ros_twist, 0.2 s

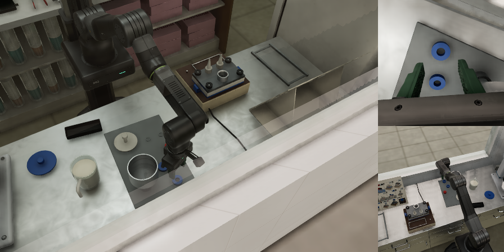R 789 -2 91, 0 0 -100, 41 -91 0, 50. Base. Camera 1285 -295 1099, -50 34 -80, 52 85 3

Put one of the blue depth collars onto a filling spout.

twist: {linear: {x: 0.002, y: 0.001, z: -0.072}, angular: {x: 0.00, y: 0.00, z: 0.00}}
gripper: {position: 0.050}
cmd_vel: {linear: {x: 0.000, y: 0.000}, angular: {z: 0.00}}
